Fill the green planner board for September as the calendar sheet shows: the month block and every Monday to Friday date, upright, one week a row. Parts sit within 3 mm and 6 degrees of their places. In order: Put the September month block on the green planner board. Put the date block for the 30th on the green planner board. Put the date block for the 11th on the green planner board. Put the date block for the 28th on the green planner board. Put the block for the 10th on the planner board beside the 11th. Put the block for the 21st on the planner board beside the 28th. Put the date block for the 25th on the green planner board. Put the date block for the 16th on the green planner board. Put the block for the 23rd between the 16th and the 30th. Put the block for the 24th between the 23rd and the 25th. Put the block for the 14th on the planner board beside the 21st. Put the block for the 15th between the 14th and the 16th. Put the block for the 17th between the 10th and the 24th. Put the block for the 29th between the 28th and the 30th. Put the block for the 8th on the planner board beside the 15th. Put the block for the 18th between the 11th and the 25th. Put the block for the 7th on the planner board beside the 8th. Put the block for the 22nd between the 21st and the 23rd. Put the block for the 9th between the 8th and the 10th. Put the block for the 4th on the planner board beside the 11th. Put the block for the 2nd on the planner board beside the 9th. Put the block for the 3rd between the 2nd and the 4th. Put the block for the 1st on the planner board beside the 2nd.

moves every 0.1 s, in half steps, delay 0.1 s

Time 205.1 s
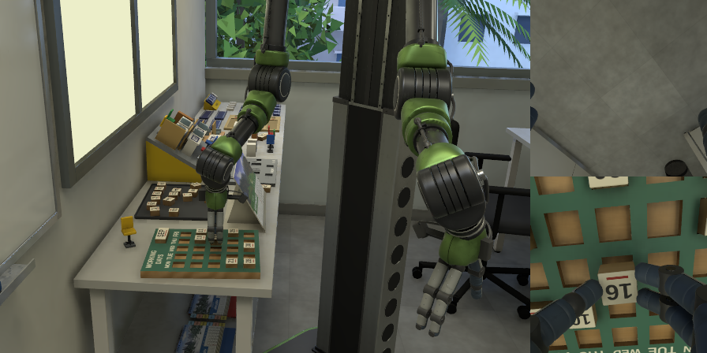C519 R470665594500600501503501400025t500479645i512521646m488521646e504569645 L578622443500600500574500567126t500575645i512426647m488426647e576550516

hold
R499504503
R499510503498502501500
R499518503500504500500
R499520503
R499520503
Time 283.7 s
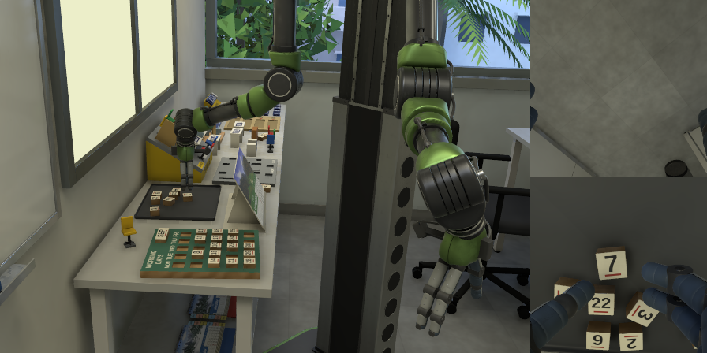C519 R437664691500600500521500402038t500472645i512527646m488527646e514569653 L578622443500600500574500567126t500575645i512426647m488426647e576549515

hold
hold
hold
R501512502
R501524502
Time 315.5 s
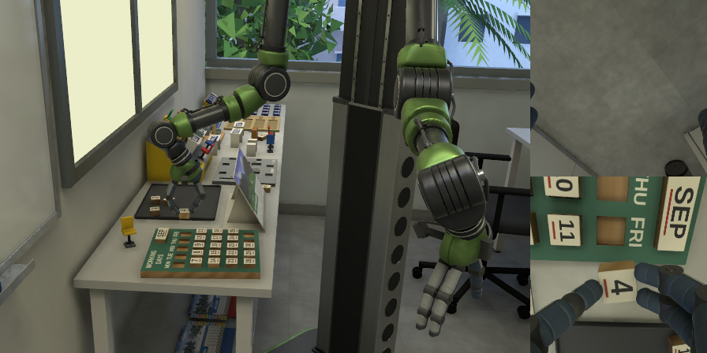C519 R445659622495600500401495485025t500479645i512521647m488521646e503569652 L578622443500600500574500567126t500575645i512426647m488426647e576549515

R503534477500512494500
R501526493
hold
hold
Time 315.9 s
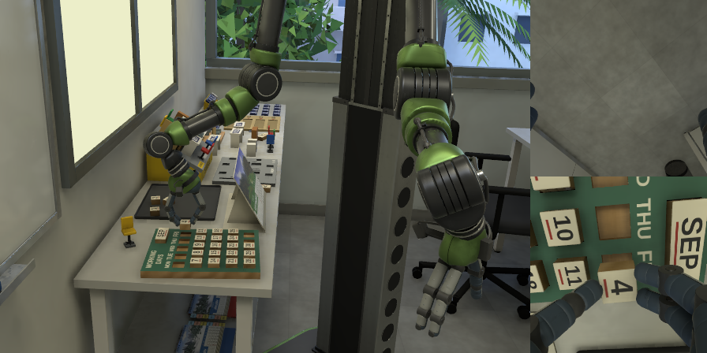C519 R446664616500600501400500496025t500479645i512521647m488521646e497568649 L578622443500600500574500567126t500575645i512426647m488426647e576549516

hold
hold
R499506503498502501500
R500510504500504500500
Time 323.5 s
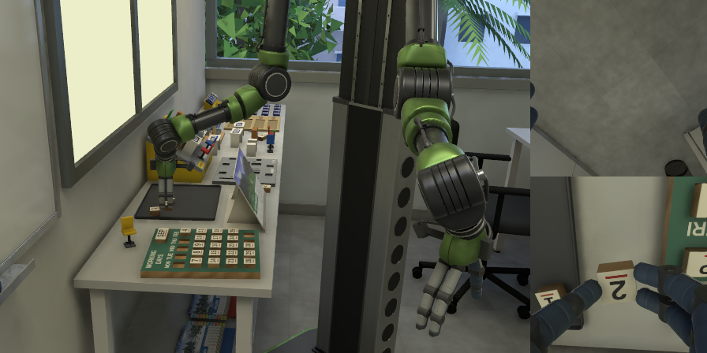C519 R430659635499600501511501401025t500478645i512520647m488521647e504569653 L578622443500600500574500567126t500575645i512426647m488426647e576549515

R556500359497506499500
R556498359497508499500
R554498365497508499500
R549500375
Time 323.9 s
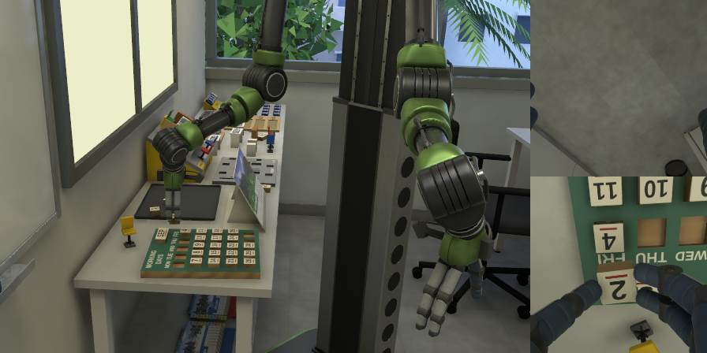C519 R440659611499600501506501400025t500478645i512520647m488521647e501569648 L578622443500600500574500567126t500575645i512426647m488426647e576549515

R540512403498504496500
R528524432498504496500
R515532463
R506532484
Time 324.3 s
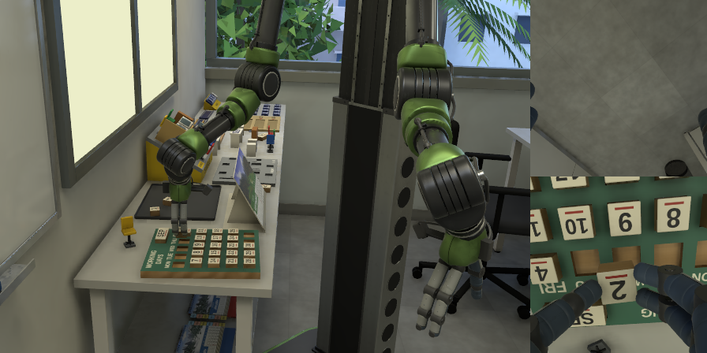C519 R446661594500600501504501400025t500478645i512520647m488521647e496567638 L578622443500600500574500567126t500575645i512426647m488426647e576549516

R500522496
R501510502498500501500
hold
hold
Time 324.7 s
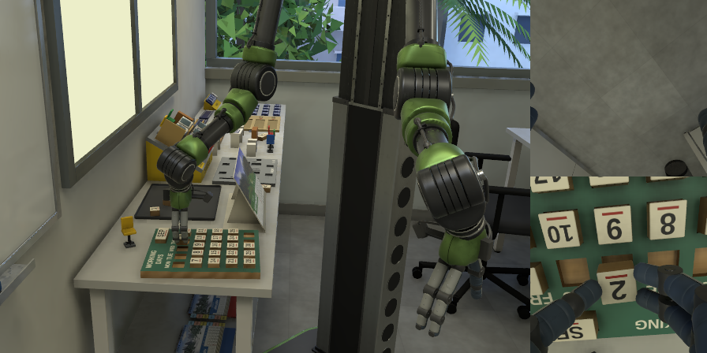C519 R447665593500600500504500400025t500478645i512520647m488521647e493566635 L578622443500600500574500567126t500575645i512426647m488426647e576550516

hold
R501504502498502501500
R499510503498504501500
R499516503498506501500
R498520501
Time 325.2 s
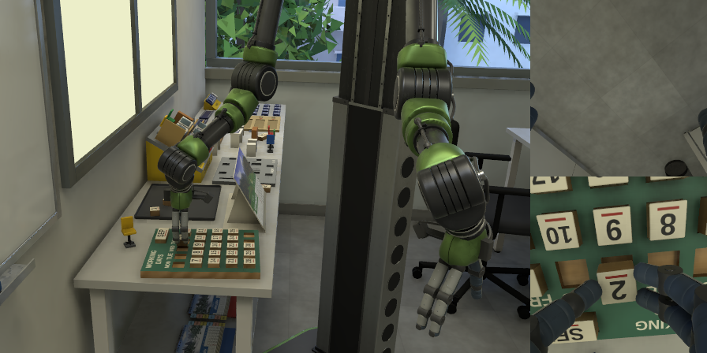C519 R447666593500600500503500400025t500478645i512520647m488521647e493566635 L578622443500600500574500567126t500575645i512426647m488426647e576549516

R501518502
R501516502
R501514502
R501514502
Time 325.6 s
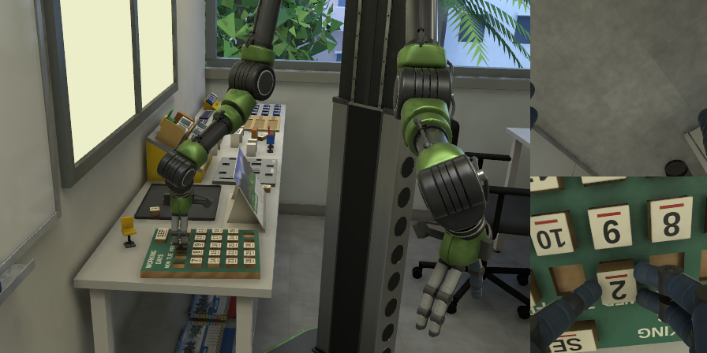C519 R447669593499600499501499400025t500478645i512520647m488521647e492565633 L578622443500600500574500567126t500575645i512426647m488426647e576549516

hold
hold
hold
hold
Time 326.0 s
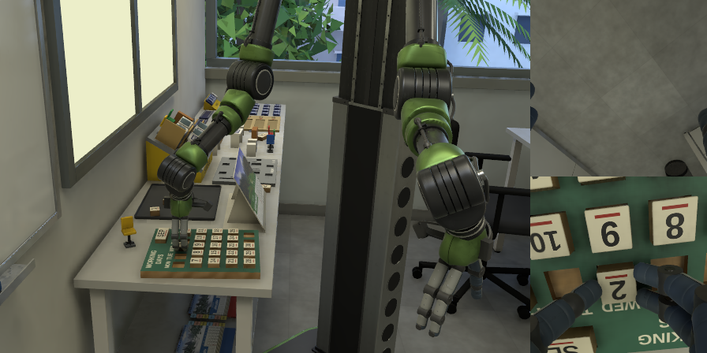C519 R447671593499600499501499400025t500478645i512520647m488521647e491564631 L578622443500600500574500567126t500575645i512426647m488426647e576550516

Rt500505499i500495499m500495499
Rt500499500i500499500m500499500
Rt500499500i500502500m500502500
Rt500498500i500503500m500503500
Rt500498500
hold
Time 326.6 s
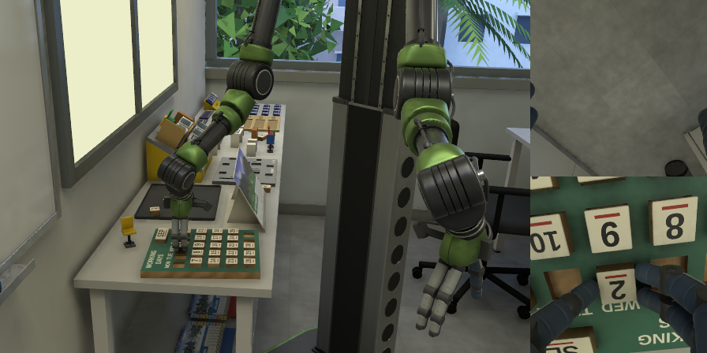C519 R447671593499600499501499400029t500476645i512522647m488522647e491564631 L578622443500600500574500567126t500575645i512426647m488426647e576550516

Ri500502500m500502500
hold
R499494503
R499484503
R500466506
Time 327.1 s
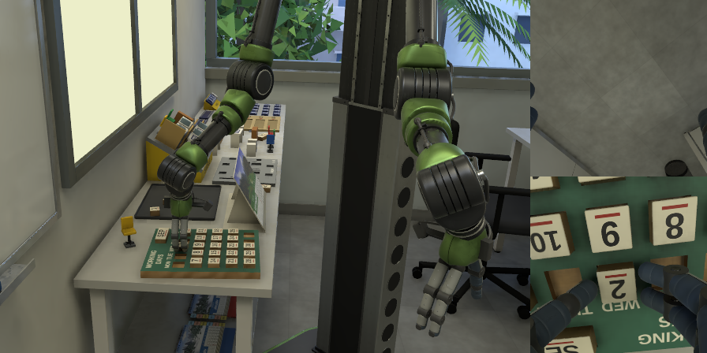C519 R447670593499600499501499400034t500474645i512524647m488525647e491564631 L578622443500600500574500567126t500575645i512426647m488426647e576550516

R499448509
R494446526500504500500t500498500i500503500m500502500
R487460551500506500500
R479478585500510500500
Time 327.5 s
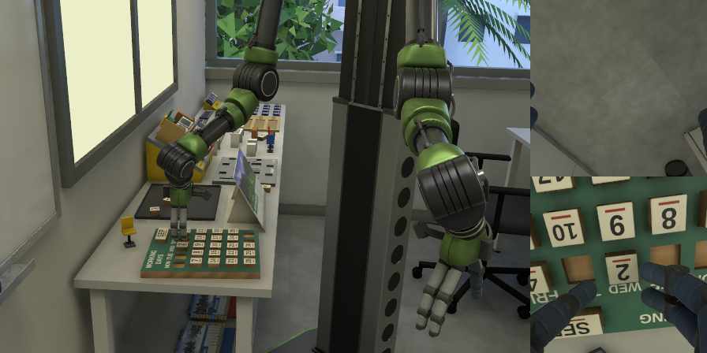C519 R446663595499600499500499400036t500473645i512526647m488526647e494566637 L578622443500600500574500567126t500575645i512426647m488426647e576550516

R469492617500514500500
R463498639500518500500
R460502652500520500500
R461502655502520499500
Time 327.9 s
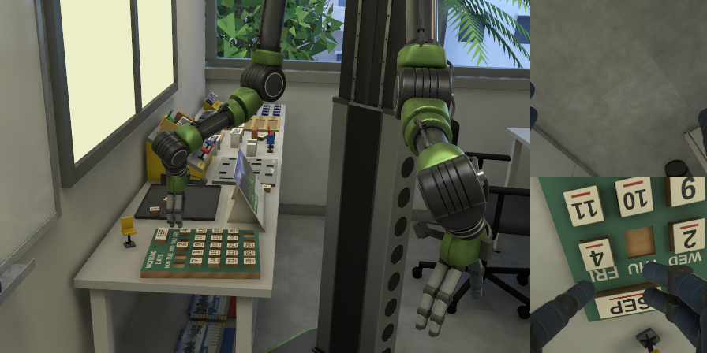C519 R441661615500600499491499400038t500472645i512527647m488527647e499568646 L578622443500600500574500567126t500575645i512426647m488426647e576549516

R460504658502520499500
R460504658503520501500
R459504656503518501500
R460504658503518501500
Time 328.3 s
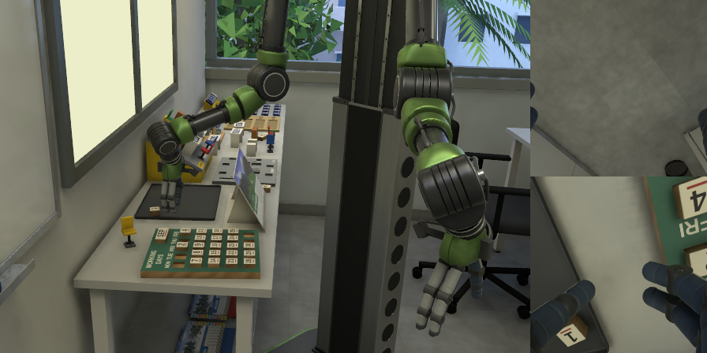C519 R434661641500600499479499402038t500472645i512527647m488527647e503569652 L578622443500600500574500567126t500575645i512426647m488426647e576549515

R460504658503520501500
R460504653503520501500
R461504644503518501500
R468508620503514501500
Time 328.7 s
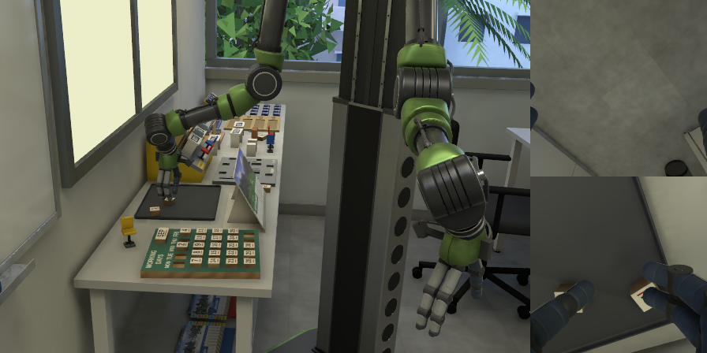C519 R427662667500600499468499405038t500472645i512527647m488527647e500569654 L578622443500600500574500567126t500575645i512426647m488426647e576549515

R478512587503510501500
R488514553
hold
hold
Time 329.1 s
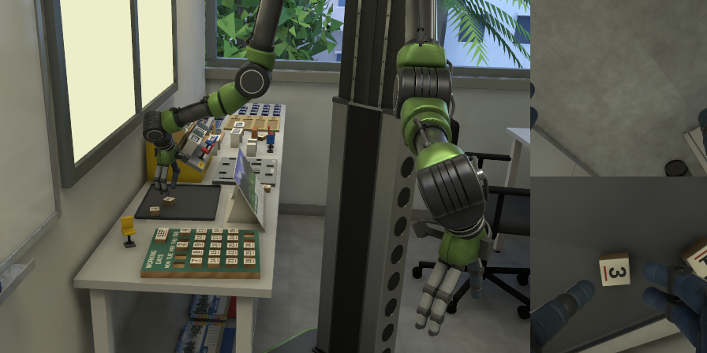C519 R423664681500600499463500407038t500472645i512527647m488527647e493568657 L578622443500600500574500567126t500575645i512426647m488426647e576549515

hold
hold
R499510503
R499522503
R499532503
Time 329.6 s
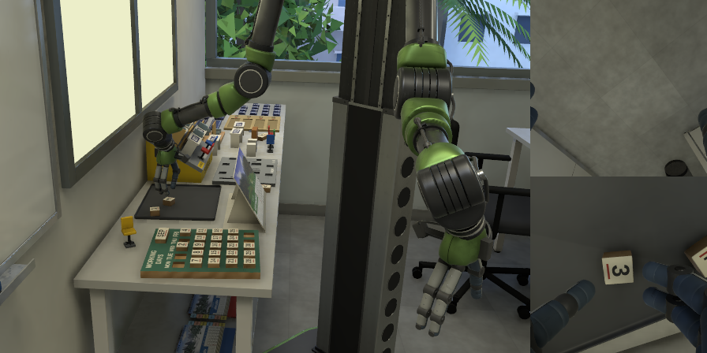C519 R423665682500600500463500407038t500472645i512527647m488527647e492568657 L578622443500600500574500567126t500575645i512426647m488426647e576549515

R501536502
R501532502
R501526502t500504500i500495500m500495500
R503518501i500494500m500494500
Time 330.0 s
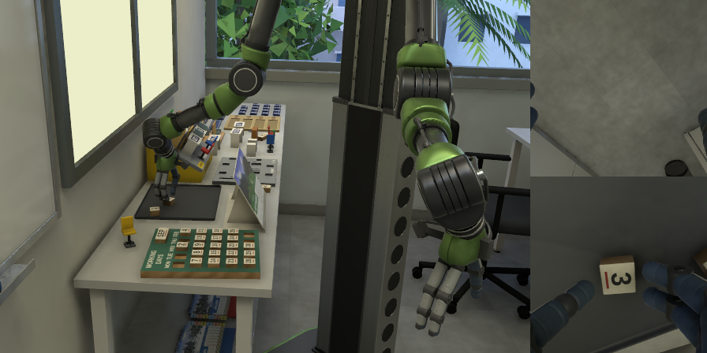C519 R423670682500600500463500407038t500472645i512527647m488527647e488567657 L578622443500600500574500567126t500575645i512426647m488426647e576549515

R501510502t500505500i500494500
Rt500505501i500494500m500494500
Rt500504501i500494500m500494500
Rt500501499i500498499m500498499
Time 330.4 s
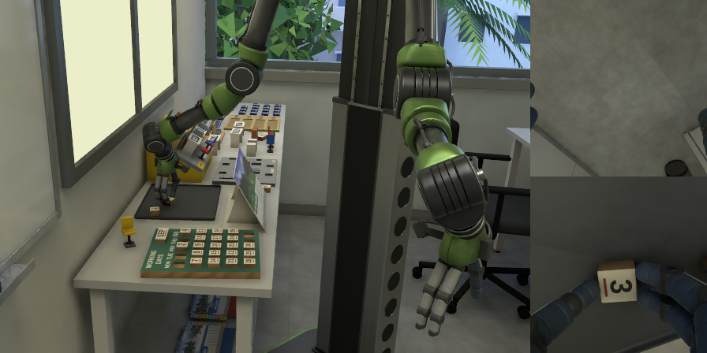C519 R423673682500600500463500407028t500477646i512522647m488521647e486566658 L578622443500600500574500567126t500575645i512426647m488426647e576549515

R503500501t500506497i500495498m500496498
R501490502t500510496i500493497m500493497
R501474502t500512496i500492497m500492497
R502448499500502500500i500491497
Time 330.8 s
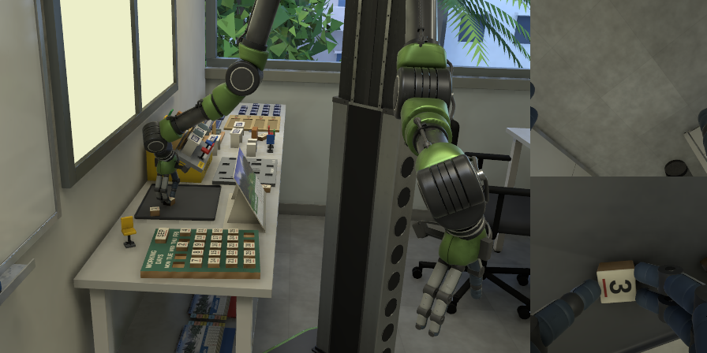C519 R423673682500600500463500407026t500477645i512520647m488520647e486566658 L578622443500600500574500567126t500575645i512426647m488426647e576549515

R504430494500504500500
R511434474500512500500
R516450450500522500500
R527472415500538500500
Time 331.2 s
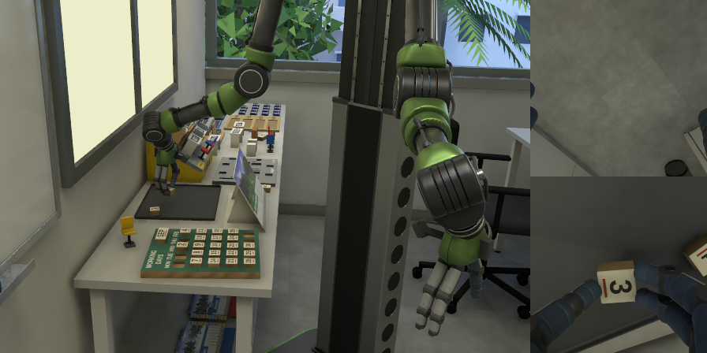C519 R423663680500600500460500408025t500478645i512520647m488520646e493568656 L578622443500600500574500567126t500575645i512426647m488426647e576549515

R535488383497550499500
R543496360498560501500
R548498350496564502500
R551498348495566504500
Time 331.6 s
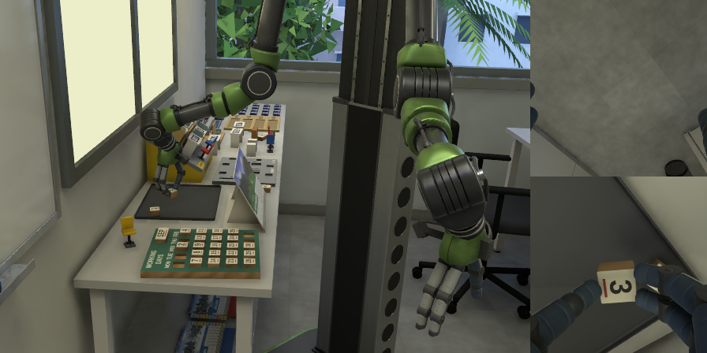C519 R428659662499600500438500422025t500478645i512520647m488520646e497568654 L578622443500600500574500567126t500575645i512426647m488426647e576549515

R553498348492568508500
R550498346490568508500
R550498346491568504500
R549498349494566496500
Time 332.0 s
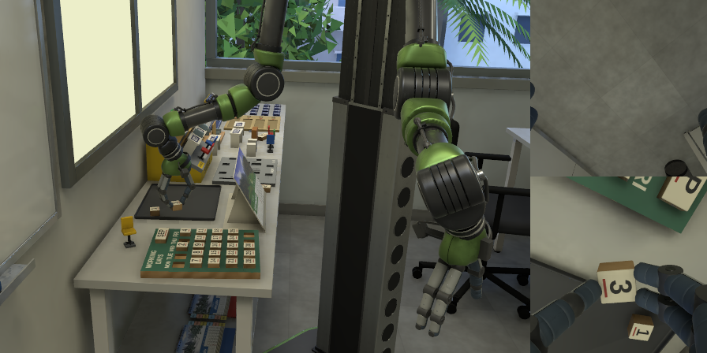C519 R437659636494600499413495452025t500478645i512520647m488520646e500569652 L578622443500600500574500567126t500575645i512426647m488426647e576549516

R544498358496564491500
R535508383499552487500
R526520413500540489500
R516532450499524492500
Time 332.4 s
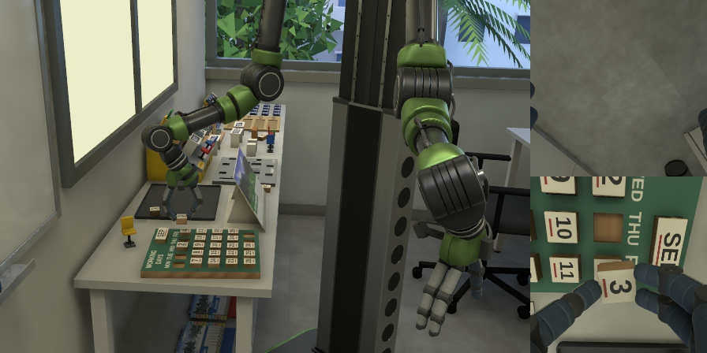C519 R444659612497600500401497486025t500478645i512520647m488520646e498568648 L578622443500600500574500567126t500575645i512426647m488426647e576549515

R507534475
R503526492
hold
hold
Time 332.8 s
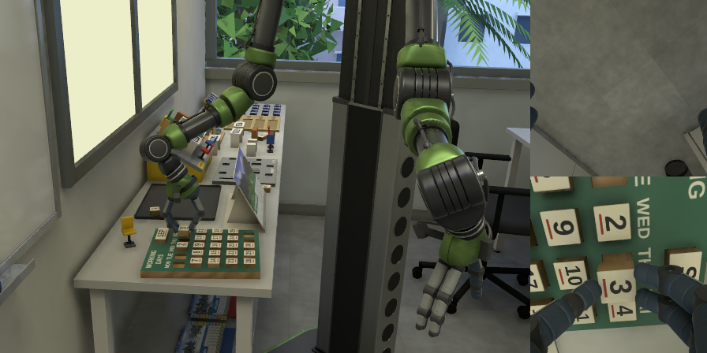C519 R446664605500600500400500496025t500478645i512520647m488520646e493567645 L578622443500600500574500567126t500575645i512426647m488426647e576549516

hold
hold
R499504503
R497510503
R497516503
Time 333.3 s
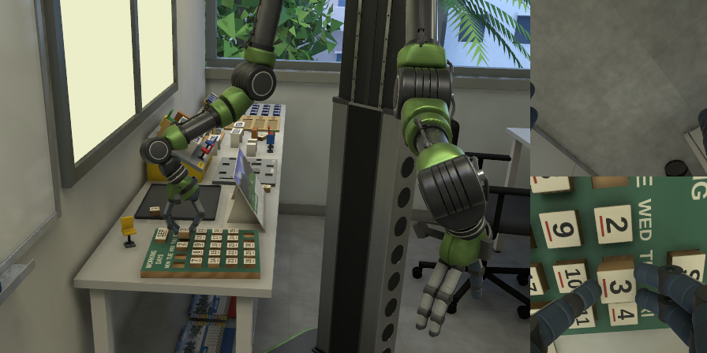C519 R446665604500600500400500496025t500478645i512520647m488520646e493567645 L578622443500600500574500567126t500575645i512426647m488426647e576549516

R499520503
R499518503
R502516504
R502512504
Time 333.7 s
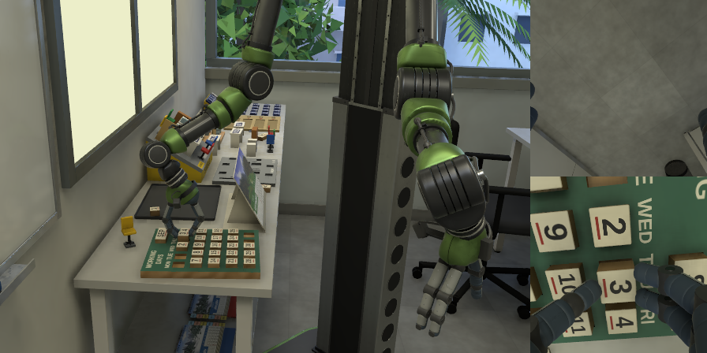C519 R446668605500600500400500497025t500478645i512520647m488520646e490567643 L578622443500600500574500567126t500575645i512426647m488426647e576549516

R499510503
R499506503
hold
hold
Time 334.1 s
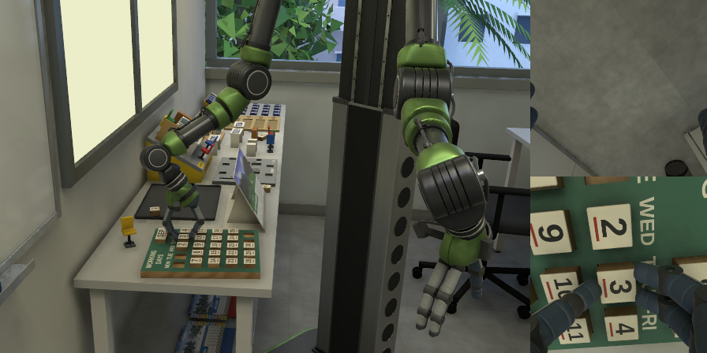C519 R446670605500600500400500496025t500478645i512520646m488520646e489566643 L578622443500600500574500567126t500575645i512426647m488426647e576549516

R501500502
hold
hold
Rt500505499i500496499m500496499
Rt500499500i500499500m500499500
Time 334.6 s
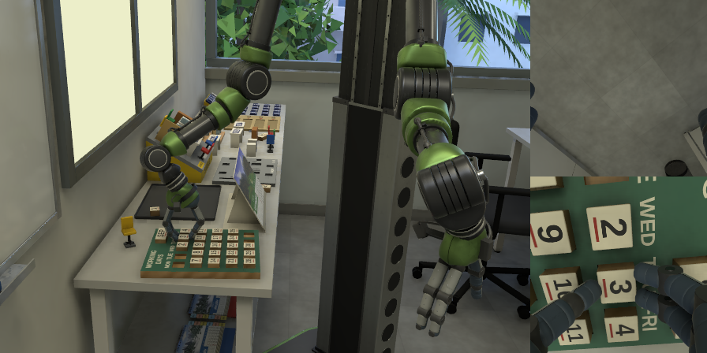C519 R446670605500600500400500496025t500478645i512520646m488520646e489566642 L578622443500600500574500567126t500575645i512426647m488426647e576549516

Rt500498500i500502500m500502500
Rt500498500i500503500m500503500
Rt500498500
hold
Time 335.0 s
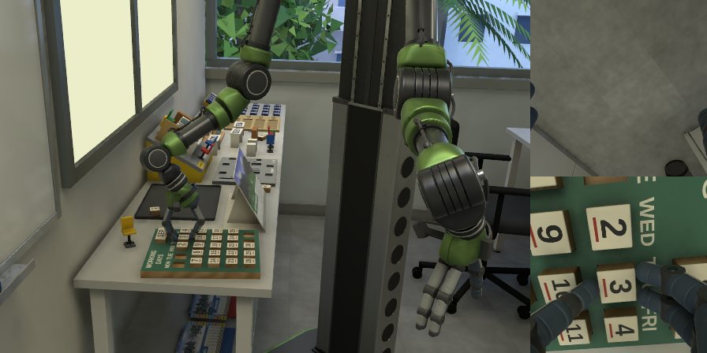C519 R446670605500600500400500496030t500476645i512522647m488522647e489566642 L578622443500600500574500567126t500575645i512426647m488426647e576549516

hold
Rt500498500
R501492502
R501482502
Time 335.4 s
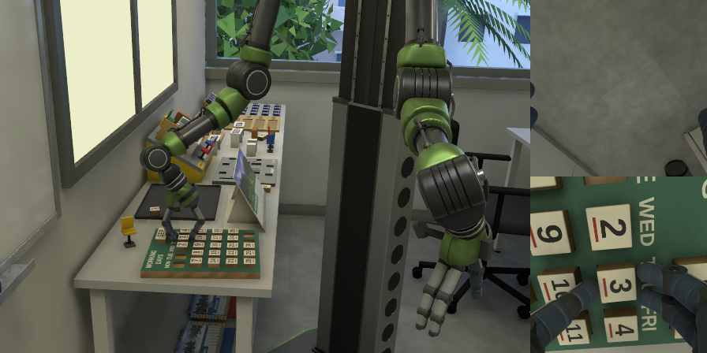C519 R446670605500600500400500496031t500475645i512523647m488523647e489566642 L578622443500600500574500567126t500575645i512426647m488426647e576549516

R499464507500498500500t500496500i500502500m500502500
R497448512500492500500t500498500i500503500m500503500
R486448530500476500500i500503500m500503500
R472464553500452500500
